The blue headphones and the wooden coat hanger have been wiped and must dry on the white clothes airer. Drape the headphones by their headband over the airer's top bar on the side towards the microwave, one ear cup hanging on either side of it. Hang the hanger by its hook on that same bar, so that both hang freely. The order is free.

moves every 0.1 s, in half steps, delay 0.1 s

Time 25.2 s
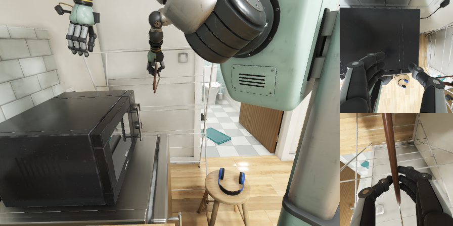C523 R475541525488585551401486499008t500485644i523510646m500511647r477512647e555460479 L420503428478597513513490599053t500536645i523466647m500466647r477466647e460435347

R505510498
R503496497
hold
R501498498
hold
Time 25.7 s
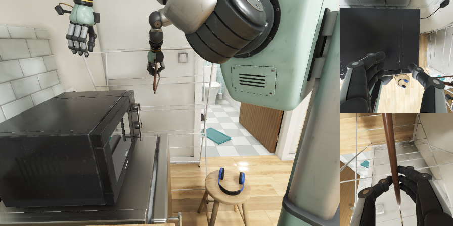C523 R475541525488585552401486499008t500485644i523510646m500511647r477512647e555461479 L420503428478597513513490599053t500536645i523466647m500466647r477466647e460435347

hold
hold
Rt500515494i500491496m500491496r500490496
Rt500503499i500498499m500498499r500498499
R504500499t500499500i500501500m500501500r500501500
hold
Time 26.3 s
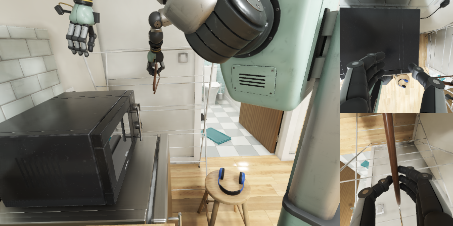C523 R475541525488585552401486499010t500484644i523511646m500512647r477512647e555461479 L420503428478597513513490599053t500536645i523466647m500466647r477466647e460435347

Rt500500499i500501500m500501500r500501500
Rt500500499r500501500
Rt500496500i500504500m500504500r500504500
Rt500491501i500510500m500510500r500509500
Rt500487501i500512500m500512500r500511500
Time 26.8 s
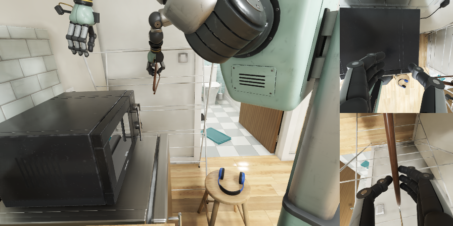C523 R475541525488585551401486499015t500482644i523514647m500515647r477515647e555461480 L420503428478597513513490599053t500536645i523466647m500466647r477466647e460435347

Rt500491501i500510500
Rt500496500
hold
R503492497
R506482489
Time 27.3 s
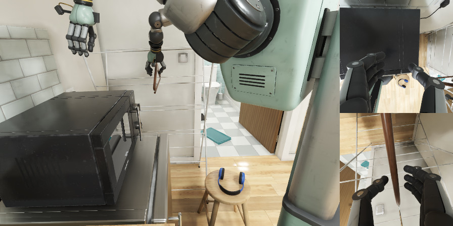C523 R475541525488585551401486499035t500473645i523525647m500525647r477525647e555461480 L420503428478597513513490599053t500536645i523466647m500466647r477466647e460435347

R507468479
R510456472
R509446467
R511448468
R510454472e501466479
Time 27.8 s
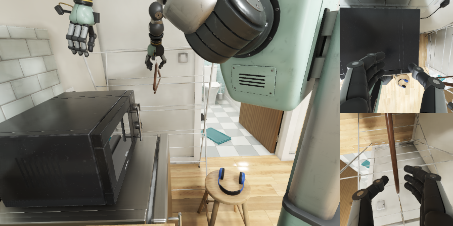C523 R477531519488585552401486499035t500473645i523525647m500525647r477525647e557455478 L420503428478597513513490599053t500536645i523466647m500466647r477466647e460435347

R507466479e498468476
R505476487e496480482
R505488493
hold
hold
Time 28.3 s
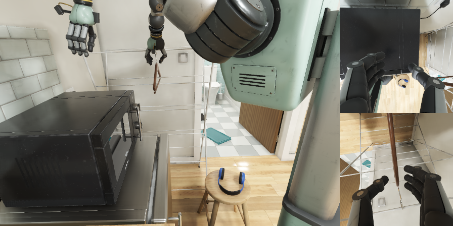C523 R478524515488585552401486499035t500473645i523525647m500525647r477525647e559448474 L420503428478597513513490599053t500536645i523466647m500466647r477466647e460435348

hold
hold
R518508491495500502500t500497501i500503500m500503500r500503500
R535520485488502504500t500494501i500506500m500506500r500506500
R556534479481502506500t500491500i500509500m500509500r500509500
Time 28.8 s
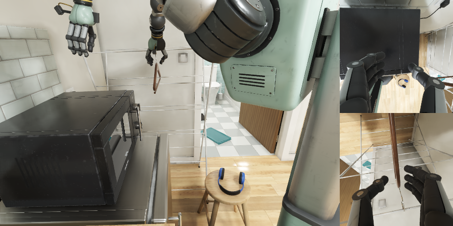C523 R480526514487586549401486500037t500472645i523527647m500527647r477527647e560448475 L420503428478597513513490599053t500536645i523466647m500466647r477466647e460435347

R570546476475504506500t500489500i500510500m500510500r500510500
R578554472471506505500
R580560473471506503500e570528548
R579566475470508500500e563532543
R576570478472510496500
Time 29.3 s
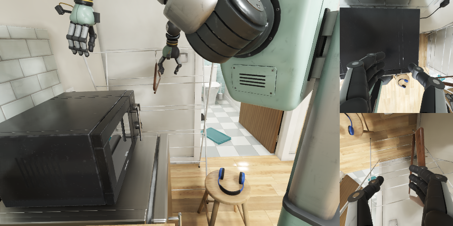C523 R499540507486595528402483508058t500461645i523537647m500537647r477537647e578452489 L421503428478597513513490599053t500536645i523466647m500466647r477466647e460435347

R569574484475510493500i500501500
R566580487475510491500
R560582492479512488500
R559584495484514486500e501542515
R558586497486514485500e496540511
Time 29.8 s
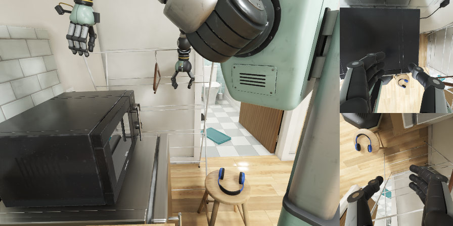C523 R517562504496600508402494521059t500460645i523538647m500537647r477537647e590464499 L420503428478597513513490599053t500536645i523466647m500466647r477466647e460435347

R556586497491512484500
R554588496495512485500
R554586496496510488500
R558586493497510490500
R558586491499510491500
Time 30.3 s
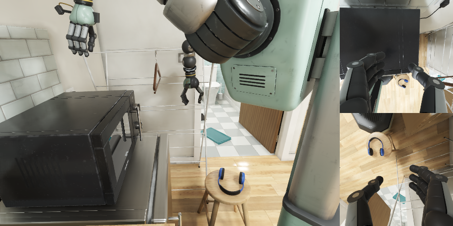C523 R532586504509600500406509532059t500460645i523538647m500537647r477537647e589477502 L420503428478597513513490599053t500536645i523466647m500466647r477466647e460435348

R560584487500508494500
R562582486501506496500e523562508
R564580482501504498500e535566508
R564578480503504499500e543568505
R565576478502504501500e552572502
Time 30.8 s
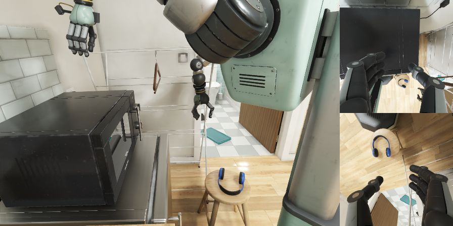C523 R548610501514599499409514538059t500460645i523538647m500537647r477537647e596492505 L420503428478597513513490599053t500536645i523466647m500466647r477466647e460436348

R566576476501504503500
R569576473503502503500
R569572473502502505500
R569574471502502507500e559548489
R570572470502500507500e560548485
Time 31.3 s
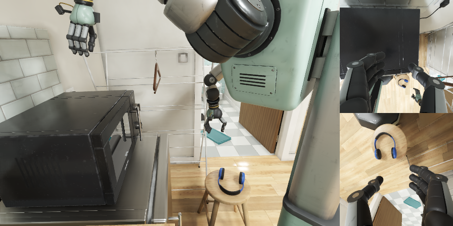C523 R567631495512599501409511541059t500460645i523538647m500537647r477537647e610507504 L421503428478597513513490599053t500536645i523466647m500466647r477466647e460435348

R573570468502500507500e557540484
R573568468501500509500e558536480
R573568466501498509500e564538476
R573566468503498510500e555532477
R573566466502498511500e552532474
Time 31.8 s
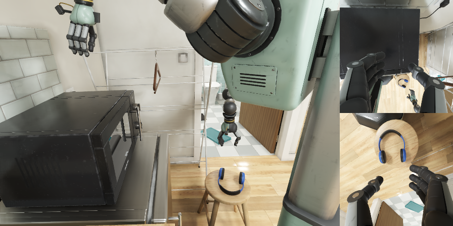C523 R586651488505600502409504541059t500460645i523538647m500537647r477537647e626519500 L421503428478597513513490599053t500536645i523466647m500466647r477466647e460435348

R572566464500498511500e550532471
R576566465500498511500
R574564465500498513500
R564566469500498513500e526540469
R547570474501498509500
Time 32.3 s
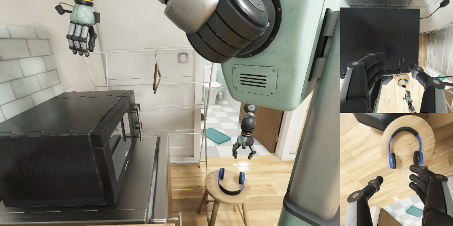C523 R606670479496600502408495539059t500460645i523538647m500537647r477537647e638527493 L421503428478597513513490599053t500536645i523466647m500466647r477466647e460436348

R526572486502498505500
R506568494
R496554499
R496538499
R498520499499500502500
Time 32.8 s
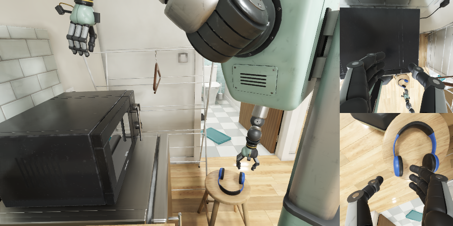C523 R611688477492600503408492538059t500460645i523538647m500537647r477537647e635542485 L421503428478597513513490599053t500536645i523466647m500466647r477466647e460435348

hold
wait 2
R501498498
hold
hold
R499498497
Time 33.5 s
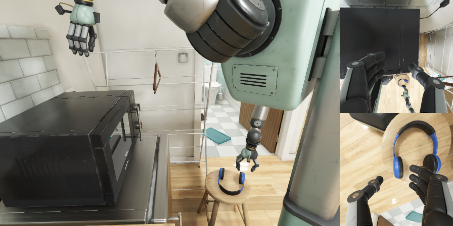C523 R611690477491600503408491538059t500460645i523538647m500537647r477537647e634544484 L421503428478597513513490599053t500536645i523466647m500466647r477466647e460435348

hold
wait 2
R499516504
R497534509503500499500
R495548509
R495554507e459548471
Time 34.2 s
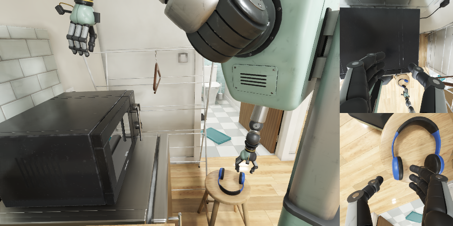C523 R610695478492600504408491538059t500460645i523538647m500537647r477537647e632547482 L421503428478597513513490599053t500536645i523466647m500466647r477466647e460435348

R497556503
R495554502
R496548501
R496536501
R498518499
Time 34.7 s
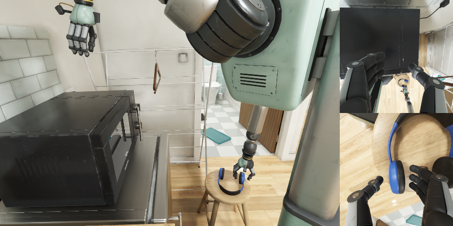C523 R609710479492600503408491538059t500460645i523538647m500537647r477537647e622561471 L421503428478597513513490599053t500536645i523466647m500466647r477466647e460435348

hold
hold
Rt500502500i500498500m500498500r500498500
Rt500505500i500495500m500495500r500495500
hold
Rt500505500i500495500m500494500r500494500
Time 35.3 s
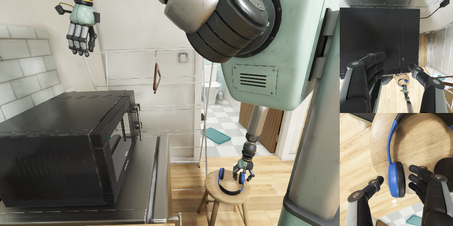C523 R609711479492600504408491538055t500462645i523535647m500535647r477535647e621564468 L421503428478597513513490599053t500536645i523466647m500466647r477466647e460435348

Rt500505500i500495500m500494500r500494500
Rt500505500i500495500m500494500r500494500
Rt500505500i500495500m500494500r500494500
Rt500506500i500495500m500494500r500494500
Rt500506500i500495500m500494500r500494500
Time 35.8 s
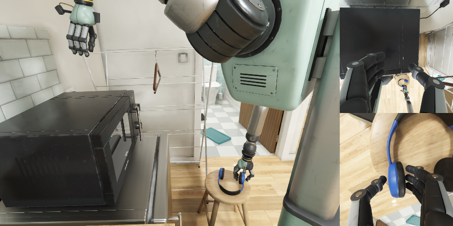C523 R609711479492600504408491538040t500469645i523529647m500527647r477527647e621564468 L421503428478597513513490599053t500536645i523466647m500466647r477466647e460435348

Rt500506500i500495500m500494500r500494500
Rt500506500i500495500m500494500r500494500
Rt500501500i500495500m500498500r500497500
Ri500495500m500499499r500499499
Rt500507498i500497499m500495498r500495498
Rt500519494i500493498m500489497r500490497
Rt500529488i500488495m500484495r500485495
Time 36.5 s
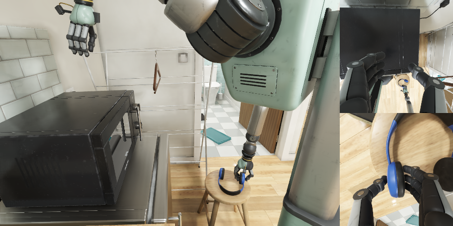C523 R609711479492600504408491538031t500473646i523522647m500521647r477521647e621563469 L421503428478597513513490599053t500536645i523466647m500466647r477466647e460435348

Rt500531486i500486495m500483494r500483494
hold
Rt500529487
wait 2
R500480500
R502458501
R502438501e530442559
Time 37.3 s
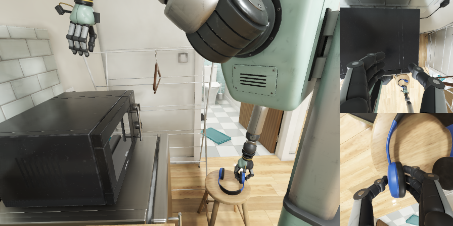C523 R609708479492600504408492538028t500475645i523521647m500521647r477521647e622562470 L421503428478597513513490599053t500536645i523466647m500466647r477466647e460436348

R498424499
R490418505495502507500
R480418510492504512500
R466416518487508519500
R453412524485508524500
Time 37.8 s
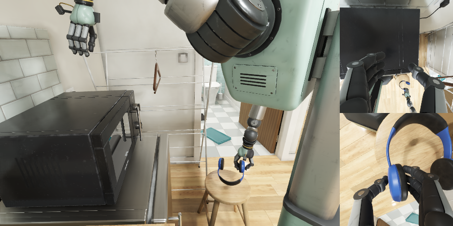C523 R605688481487599500409488540027t500476644i523521647m500521647r477521647e632544485 L421503428478597513513490599053t500536645i523466647m500466647r477466647e460435348

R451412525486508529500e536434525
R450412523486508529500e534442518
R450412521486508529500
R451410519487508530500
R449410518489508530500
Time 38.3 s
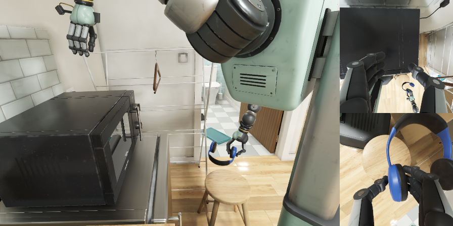C523 R591664487462592488418473550027t500476644i523521647m500521647r477521647e643527490 L421503428478597513513490599053t500536645i523466647m500466647r477466647e460436348

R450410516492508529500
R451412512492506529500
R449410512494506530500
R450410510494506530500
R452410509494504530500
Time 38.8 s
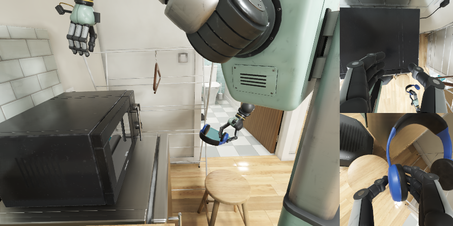C523 R577639492439578485430457557027t500476644i523521647m500521647r477521647e653515489 L421503428478597513513490599053t500536645i523466647m500466647r477466647e460436348

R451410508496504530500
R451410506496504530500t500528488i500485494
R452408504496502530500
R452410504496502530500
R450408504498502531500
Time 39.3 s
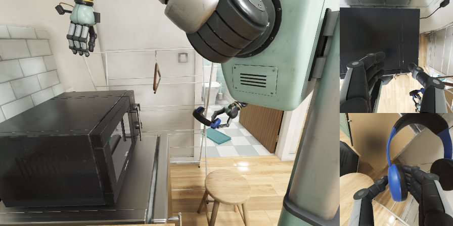C523 R563615494420558483446443562027t500476644i523521646m500521647r477520647e660508487 L421503428478597513513490599053t500536645i523466647m500466647r477466647e460436348

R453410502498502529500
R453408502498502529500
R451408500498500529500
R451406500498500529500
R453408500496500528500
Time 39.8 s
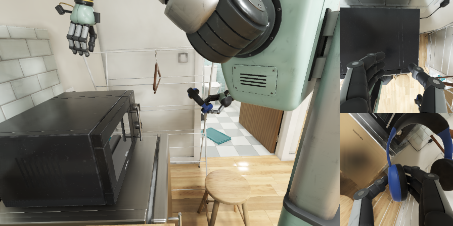C523 R550589494408534483463433564027t500476644i523521646m500521647r477520647e662504485 L421503428478597513513490599053t500536645i523466647m500466647r477466647e460436348

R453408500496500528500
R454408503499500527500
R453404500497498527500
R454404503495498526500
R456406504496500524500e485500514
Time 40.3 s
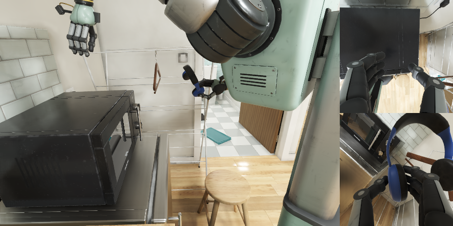C523 R537564495402510481480428567027t500476644i523521646m500521647r477520647e662503486 L421503428478597513513490599053t500536645i523466647m500466647r477466647e460436348

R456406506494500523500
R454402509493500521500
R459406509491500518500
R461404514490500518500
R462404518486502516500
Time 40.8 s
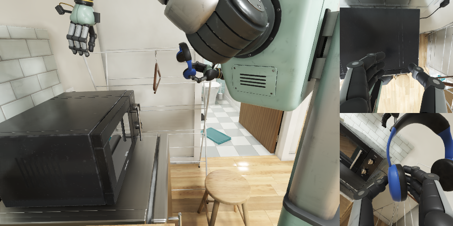C523 R525538498402489481493431572027t500476644i523521646m500521647r477520647e659503488 L421503428478597513513490599053t500536645i523466647m500466647r477466647e460436348

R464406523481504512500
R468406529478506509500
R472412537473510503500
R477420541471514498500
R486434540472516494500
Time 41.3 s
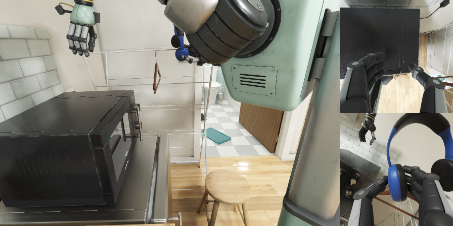C523 R516513507403479490502448585027t500476644i523521646m500521647r477520647e656502490 L421503428478597513513490599053t500536645i523466647m500466647r477466647e460436348

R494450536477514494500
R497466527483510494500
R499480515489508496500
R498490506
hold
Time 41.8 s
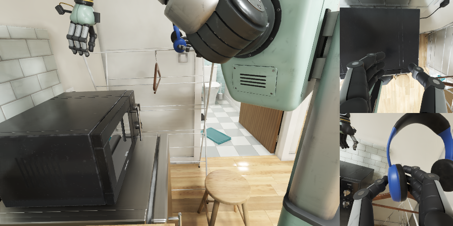C523 R515503515401483503509464593027t500476644i523521646m500521647r477520647e658499490 L421503428478597513513490599053t500536645i523466647m500466647r477466647e460436348

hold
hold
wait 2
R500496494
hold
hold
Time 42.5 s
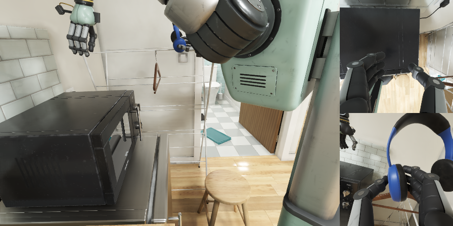C523 R514503515401483503509464593027t500476644i523521646m500521647r477520647e657499490 L421503428478597513513490599053t500536645i523466647m500466647r477466647e460436348

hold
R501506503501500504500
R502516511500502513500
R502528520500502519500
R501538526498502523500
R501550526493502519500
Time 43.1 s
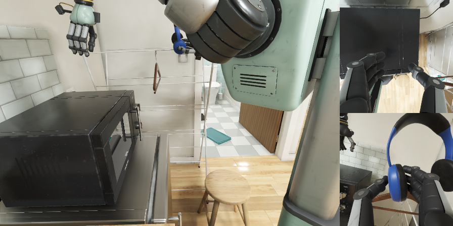C523 R515507518403476504513466593027t500476644i523521646m500521647r477520647e654502491 L421503428478597513513490599053t500536645i523466647m500466647r477466647e460436348

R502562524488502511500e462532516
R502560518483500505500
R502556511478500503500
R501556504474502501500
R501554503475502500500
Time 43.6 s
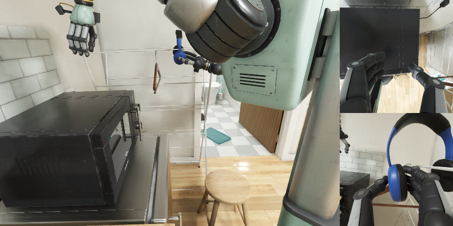C523 R515523525406467509516481597027t500476644i523521646m500521647r477520647e647511494 L421503428478597513513490599053t500536645i523466647m500466647r477466647e460435348

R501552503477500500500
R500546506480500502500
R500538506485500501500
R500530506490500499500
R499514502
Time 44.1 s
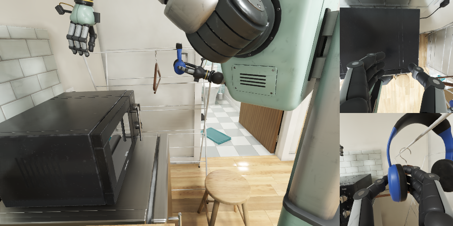C523 R515537527406470516517502599027t500476644i523521646m500521647r477520647e643517494 L421503428478597513513490599053t500536645i523466647m500466647r477466647e460435348

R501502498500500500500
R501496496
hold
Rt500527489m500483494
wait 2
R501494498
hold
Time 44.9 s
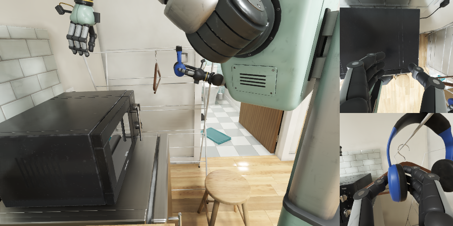C523 R515539528406471517516504599027t500475645i523521646m500521647r477520647e643518494 L421503428478597513513490599053t500536645i523466647m500466647r477466647e460435348

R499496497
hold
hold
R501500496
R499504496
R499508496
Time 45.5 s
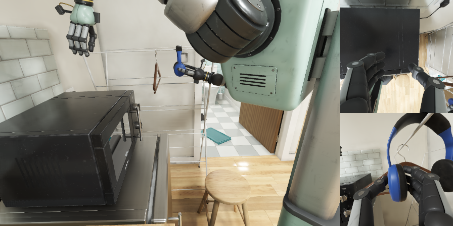C523 R515539528406471517516504599027t500475645i523521646m500521647r477520647e642518494 L421503428478597513513490599053t500536645i523466647m500466647r477466647e460435348

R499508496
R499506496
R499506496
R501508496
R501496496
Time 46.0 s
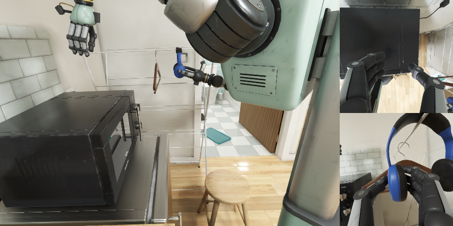C523 R515542528406470517516504599027t500475645i523521646m500521647r477520647e641520494 L421503428478597513513490599053t500536645i523466647m500466647r477466647e460435348

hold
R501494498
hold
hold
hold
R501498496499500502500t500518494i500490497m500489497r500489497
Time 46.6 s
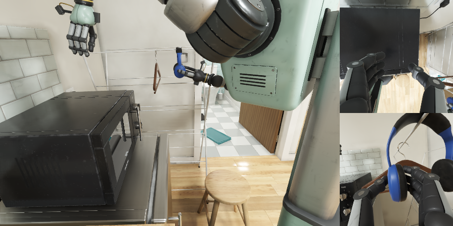C523 R515541528406471517516504599027t500475645i523521646m500521647r477520647e642520494 L421503428478597513513490599053t500536645i523466647m500466647r477466647e460435348

Rt500504499i500498499m500497499r500497499
R499498497500500500500t500499500i500501500m500501500r500501500
hold
Ri500501500m500501500r500501500
R501498496t500500499i500501500m500501500r500501500
Rt500497500i500504500m500504500r500504500
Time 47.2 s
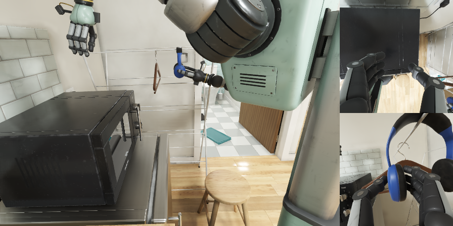C523 R515541528406470517516504599032t500473645i523523646m500522647r477522647e641520494 L421503428478597513513490599053t500536645i523466647m500466647r477466647e460435348

Rt500492500i500508501m500510500r500510500
Rt500489500i500511501m500512500r500512500
Rt500489500i500511500m500511499r500512499
Rt500494500m500507500
Ri500504500r500504500
